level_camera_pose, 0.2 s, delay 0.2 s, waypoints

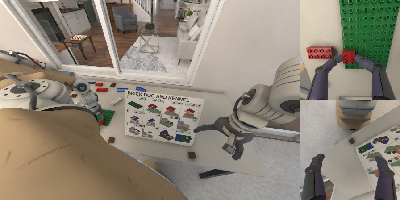R 248 397 135, 0 100 0, -74 0 67, 126, tips 0 -74 146, 0 74 147. L -335 613 352, -5 100 -1, 17 2 99, 24, tips 0 18 145, 0 -23 146. Base. Head 42 48. Camera 640, 0 75 67, 100 0 0
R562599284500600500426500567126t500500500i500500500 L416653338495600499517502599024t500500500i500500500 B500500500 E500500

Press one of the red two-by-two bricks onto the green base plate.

L416653338496600499518502598015t500501500i500499500 B500499500 E499500
